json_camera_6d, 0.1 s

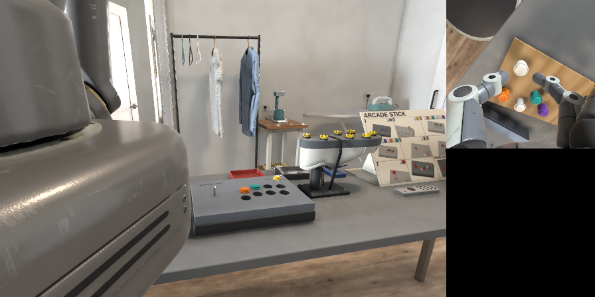R -251 170 511, 2 96 27, -80 -15 58, 41, tips 0 -33 176, 30 124 157, 0 31 178, -30 124 157. Base. Camera 377, -2 -96 -27
{"arm": {"position": [-0.251, 0.170, 0.511], "rotation": [-0.603, 0.224, -0.766, -0.798, -0.149, 0.584], "gripper": 0.041, "thumb": [0.000, -0.033, 0.176], "index": [0.030, 0.124, 0.157], "middle": [0.000, 0.031, 0.178], "ring": [-0.030, 0.124, 0.157]}, "base": [0.000, 0.000, 0.000]}

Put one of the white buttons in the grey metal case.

{"arm": {"position": [-0.250, 0.175, 0.513], "rotation": [-0.602, 0.222, -0.767, -0.798, -0.152, 0.583], "gripper": 0.041, "thumb": [0.000, -0.034, 0.176], "index": [0.030, 0.124, 0.158], "middle": [0.000, 0.031, 0.178], "ring": [-0.030, 0.124, 0.158]}, "base": [0.000, 0.000, 0.000]}
